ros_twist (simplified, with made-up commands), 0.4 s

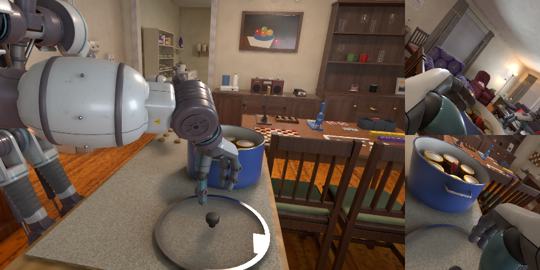R 802 -322 126, -1 1 -100, 54 84 0, 71, tips 21 12 153, 33 104 155, 9 103 154. L 600 331 263, -1 -97 -25, -99 6 -16, 84, tips 22 -6 153, 34 -110 155, 9 -110 154. Base. Camera 838 -847 442, -13 94 -32, 99 15 4

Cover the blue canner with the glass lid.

right_twist: {linear: {x: -0.001, y: -0.003, z: -0.023}, angular: {x: 0.01, y: 0.00, z: 0.05}}
right_gripper: {position: 0.071}
right_thumb: {thumb_x: 0.000, thumb_y: 0.000, thumb_z: 0.000}
right_index: {index_x: 0.000, index_y: 0.000, index_z: 0.000}
right_middle: {middle_x: 0.000, middle_y: 0.000, middle_z: 0.000}
left_twist: {linear: {x: 0.000, y: 0.000, z: 0.000}, angular: {x: 0.00, y: 0.00, z: 0.00}}
left_gripper: {position: 0.084}
left_thumb: {thumb_x: 0.000, thumb_y: 0.000, thumb_z: 0.000}
left_index: {index_x: 0.000, index_y: 0.000, index_z: 0.000}
left_middle: {middle_x: 0.000, middle_y: 0.000, middle_z: 0.000}
cmd_vel: {linear: {x: 0.000, y: 0.000}, angular: {z: 0.000}}
